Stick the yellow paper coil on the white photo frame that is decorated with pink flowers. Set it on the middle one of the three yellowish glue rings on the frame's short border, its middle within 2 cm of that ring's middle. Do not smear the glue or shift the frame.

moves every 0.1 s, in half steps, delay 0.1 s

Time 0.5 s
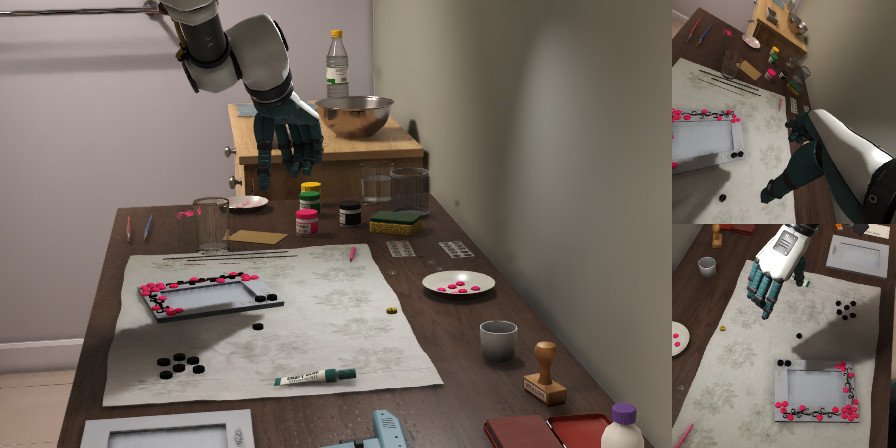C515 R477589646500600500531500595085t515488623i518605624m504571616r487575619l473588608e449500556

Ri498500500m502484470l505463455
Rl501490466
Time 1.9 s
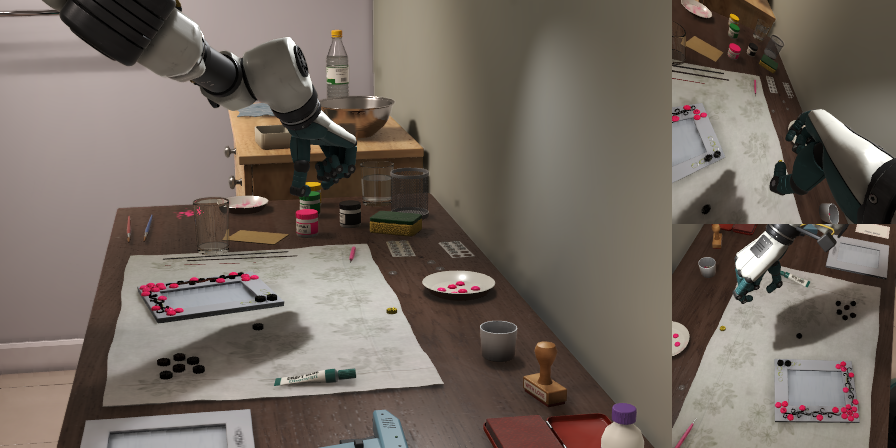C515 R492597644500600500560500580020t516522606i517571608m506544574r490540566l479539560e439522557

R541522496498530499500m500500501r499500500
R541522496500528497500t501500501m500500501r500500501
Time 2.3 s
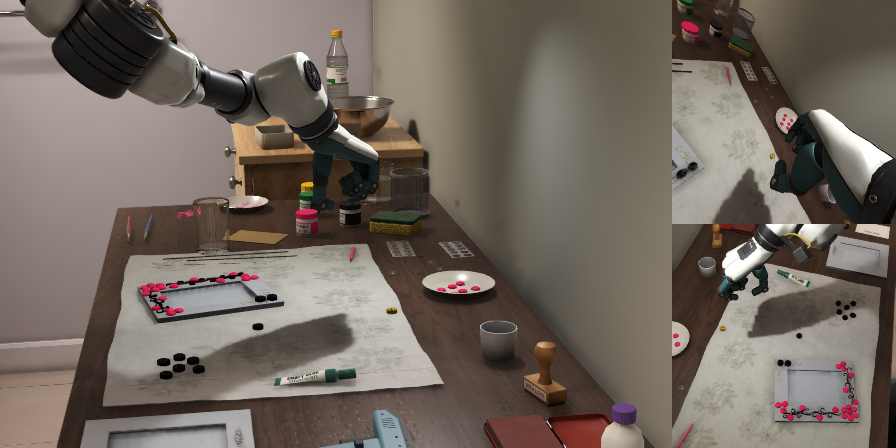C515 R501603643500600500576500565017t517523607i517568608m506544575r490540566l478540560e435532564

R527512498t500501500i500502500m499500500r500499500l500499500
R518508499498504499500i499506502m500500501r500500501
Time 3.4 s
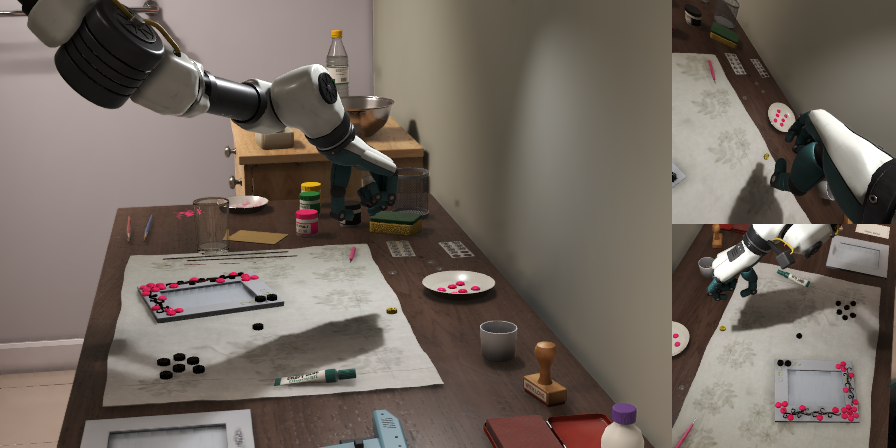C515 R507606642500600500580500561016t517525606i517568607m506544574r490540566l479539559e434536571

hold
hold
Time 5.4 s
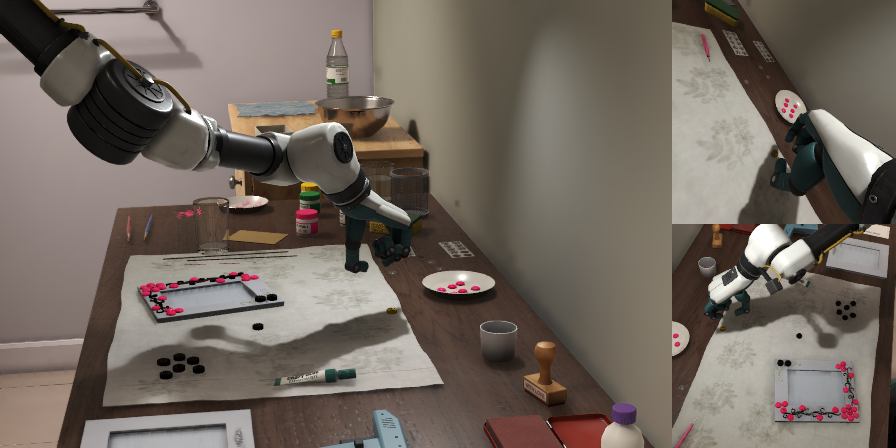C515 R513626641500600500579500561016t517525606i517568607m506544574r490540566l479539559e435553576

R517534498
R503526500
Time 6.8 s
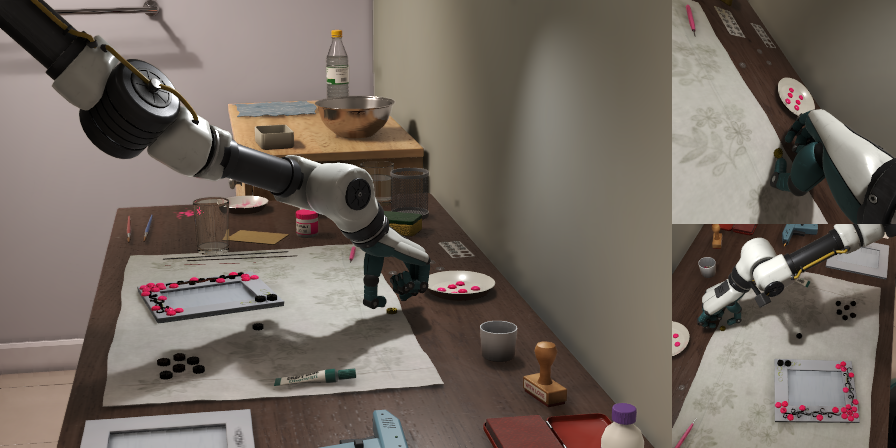C515 R518639641500600500579500561016t517525606i517568607m506544574r490540566l479539559e434555594

R496506499
R496502499
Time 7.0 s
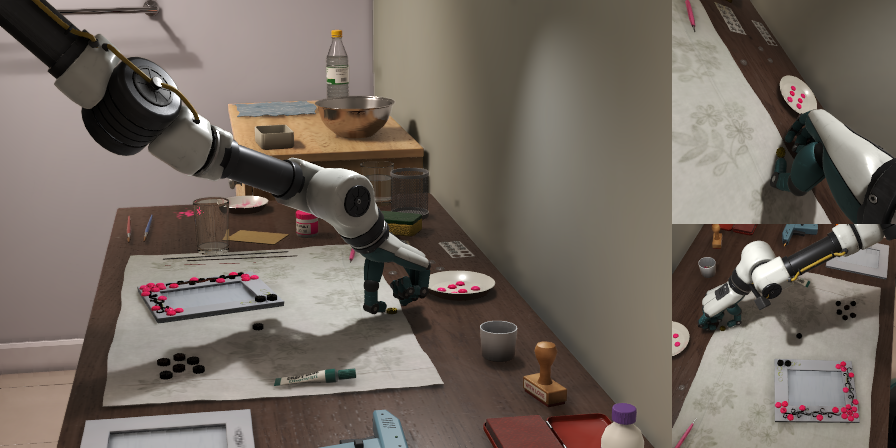C515 R518641641500600500579500561016t517525606i517568607m506544574r490540566l479539559e434555597

hold
hold
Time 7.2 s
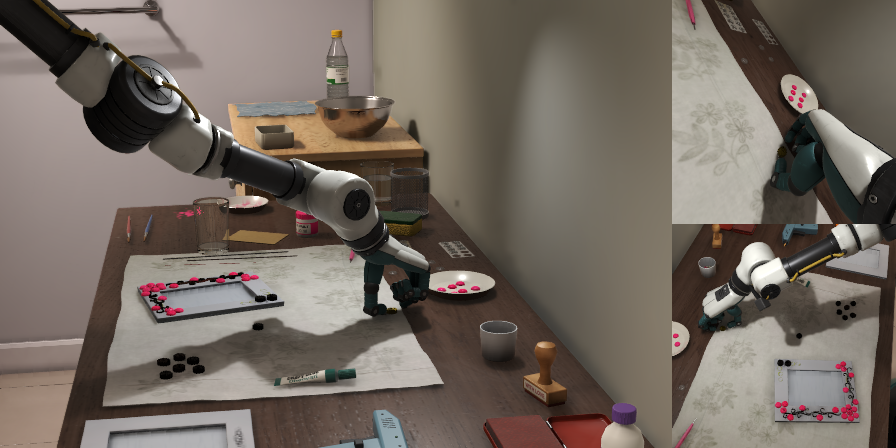C515 R518642641500600500579500561016t517525606i517568607m506544574r490540566l479539559e434555599

R496494499
hold
Rt500505500i500495500
hold
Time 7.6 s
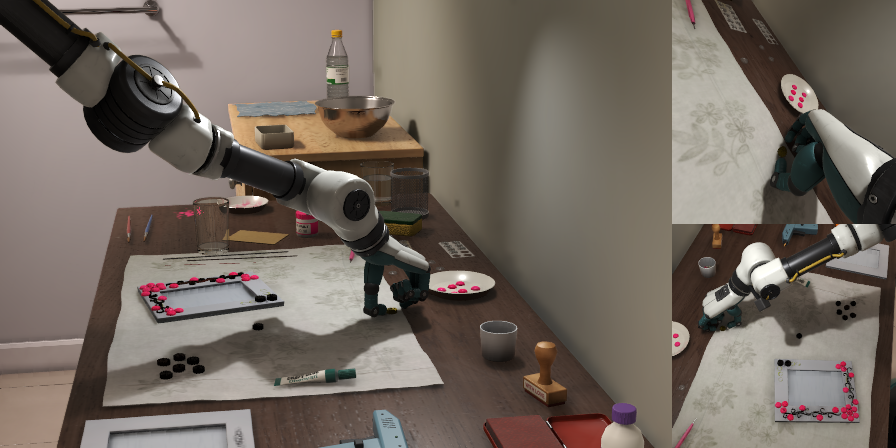C515 R518642641500600500580500561016t517525606i517568607m506544574r490540566l479539559e434555599

hold
Ri500495500
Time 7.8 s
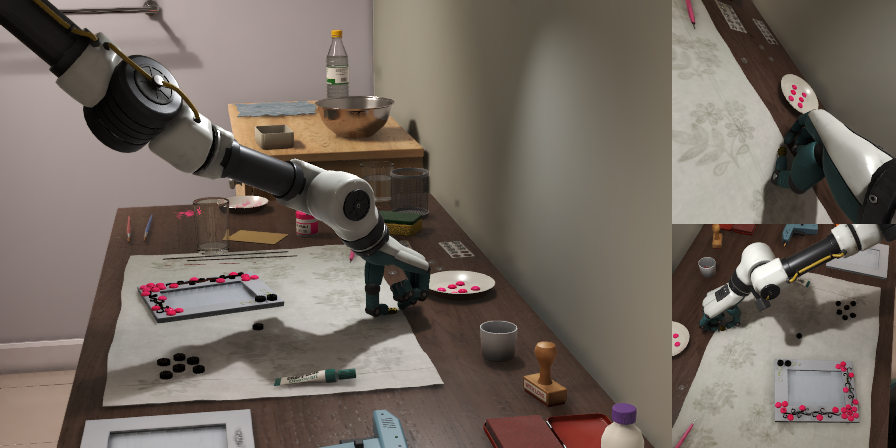C515 R518642641500600500580500561010t517529606i518564607m506544574r490540566l479539559e434555599

Rt500501500
Rt500502500i500495500
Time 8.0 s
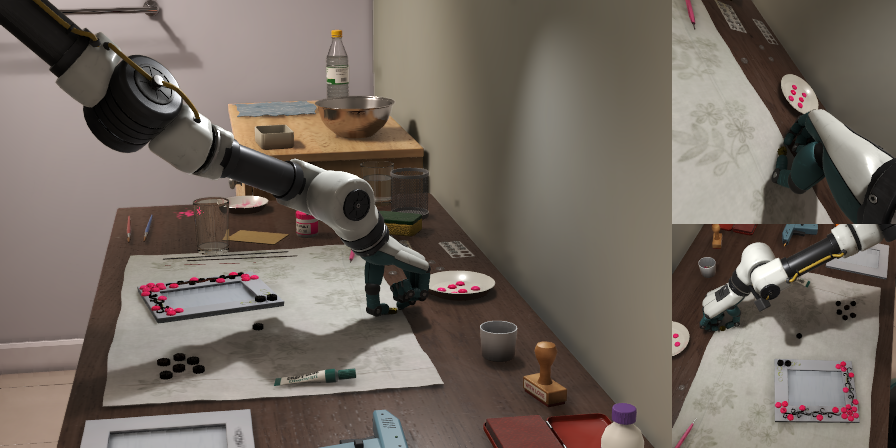C515 R518642641500600500580500561007t517530606i518562608m506544574r490540566l479539559e434555599

Rt500503500i500495500
Rt500504500i500495500
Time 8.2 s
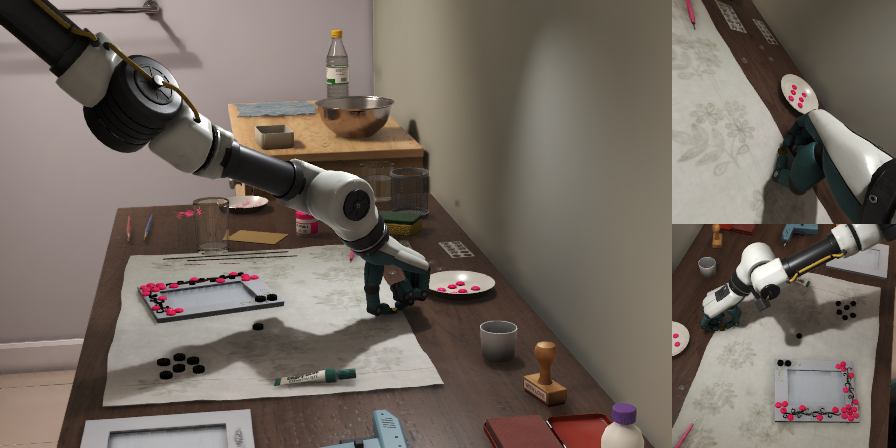C515 R518642641500600500580500561005t517532606i518559608m506544574r490540566l479539559e434555599

Rt500500499i500499499
Rt501500499m500500498r500500498l500500499
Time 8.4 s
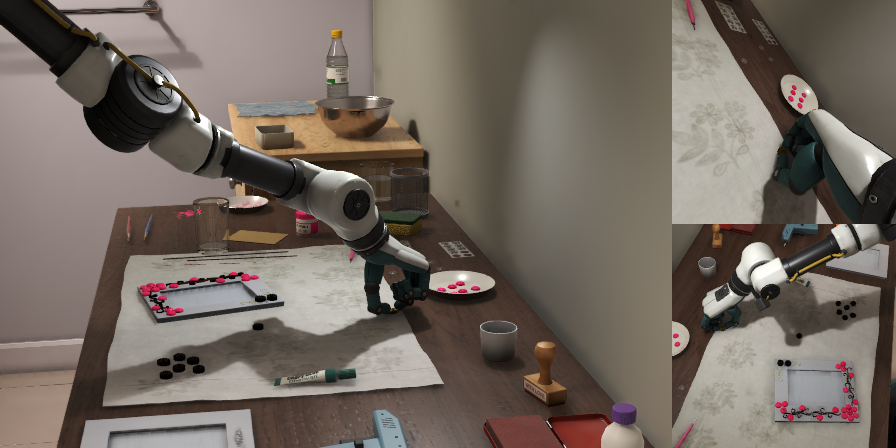C515 R519642641500600500580500561004t517532607i518558609m506544574r490540566l479539559e434555599

Rl500500498
Rt500502500i500498500m500500497r500500497
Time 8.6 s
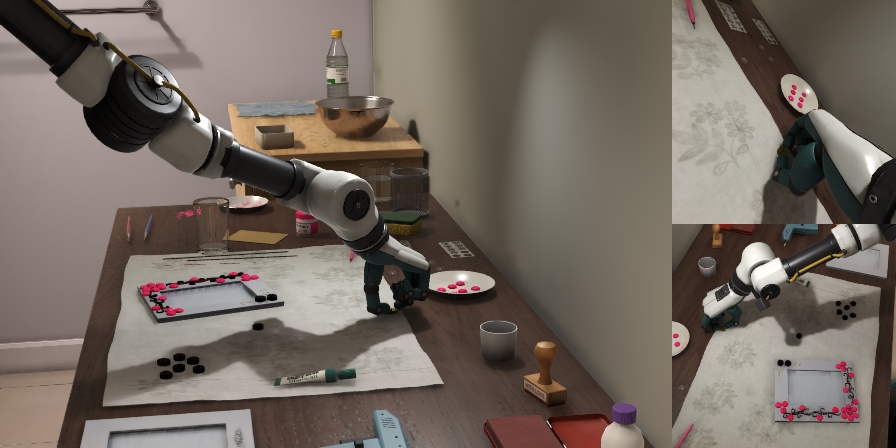C515 R518642641500600500580500561004t517532606i518558607m506544573r490540565l478539559e434555599

hold
Rl501500499
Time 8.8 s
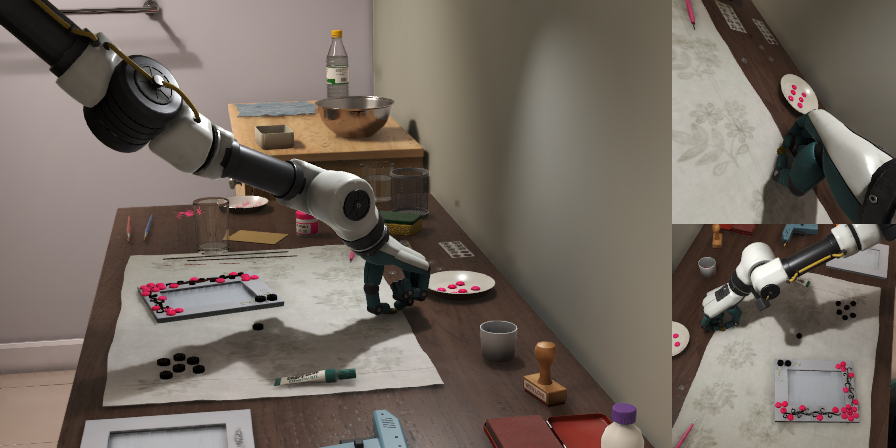C515 R519642641500600500580500561004t517532607i518558608m507544571r490540563l478539558e434555599

hold
Rt500501499
R496490499
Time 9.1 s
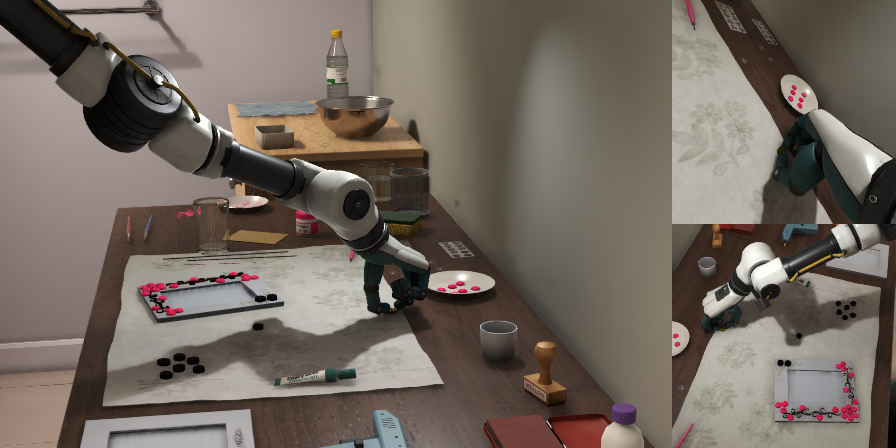C515 R518642641500600500580500561004t517532607i518558608m507544571r490540563l479539557e434555599

R494480501
R489464501
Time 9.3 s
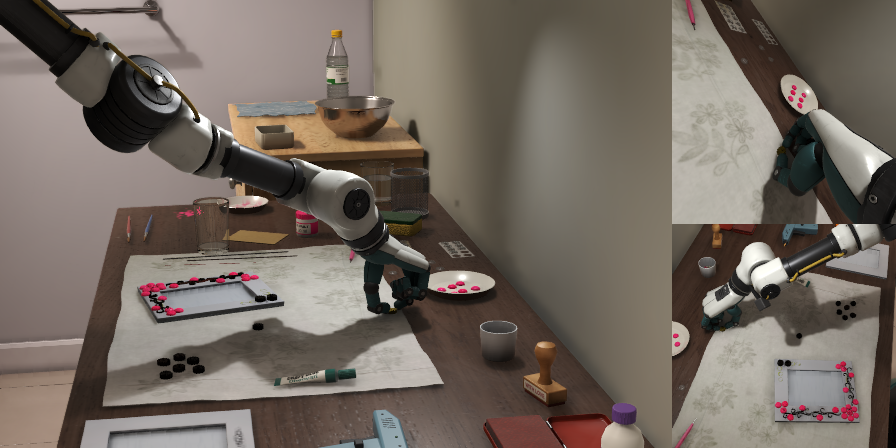C515 R518641641500600500580500561004t517532607i518558608m507544571r490540563l479539557e434555598

R480452503500502500500
R461444511500504500500
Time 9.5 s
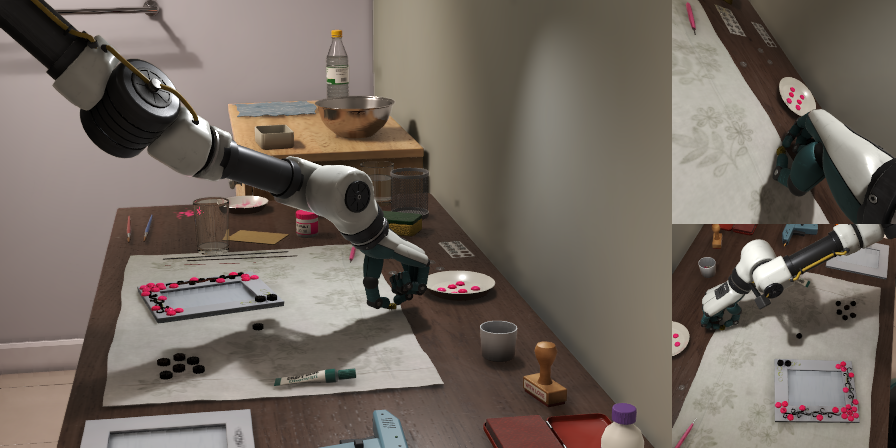C515 R518639641500600500580500561004t517532607i518558608m507544571r490540563l479539557e433556593

R444442520500508500500
R424450527500510500500
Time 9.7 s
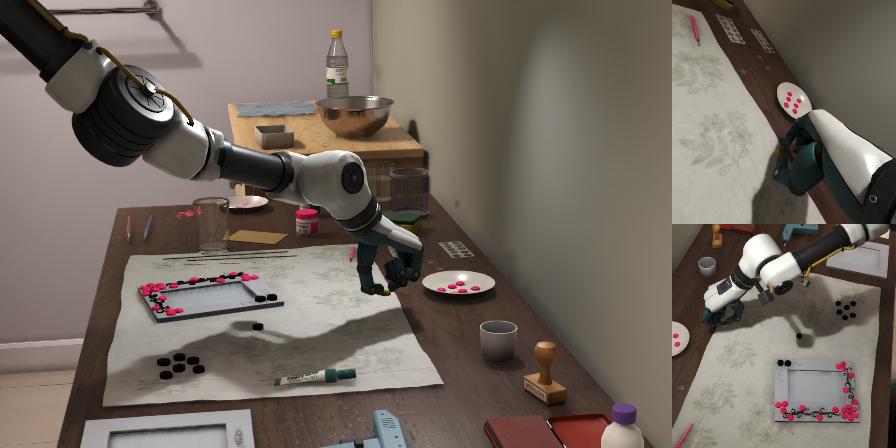C515 R515633642500600500580500559004t517532607i518558608m507544571r490540563l479539557e433556585

R416460534502512501500
R408472538502514501500
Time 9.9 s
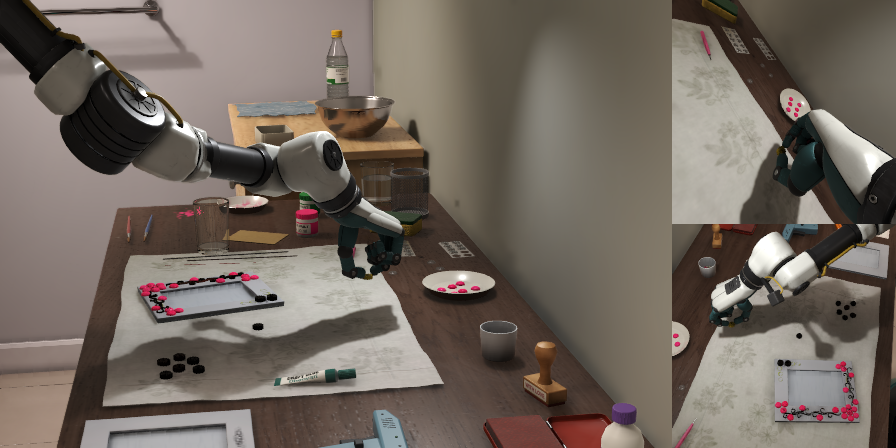C515 R508628645501600500582499557004t517532607i518558608m507544571r490540563l479539557e431557577

R408480538502514501500
R405492538500514503500
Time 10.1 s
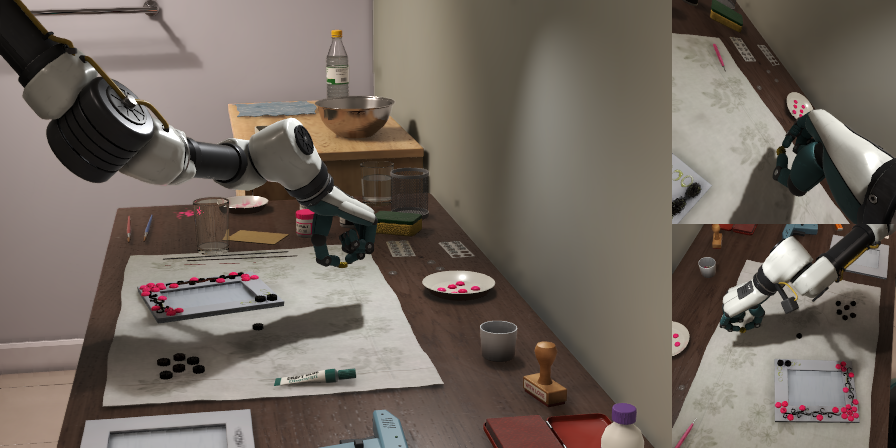C515 R498625649501600500585499552004t517532607i518558608m507544571r490540563l479539557e428559574

R406500536499512502500
R416508534500510500500
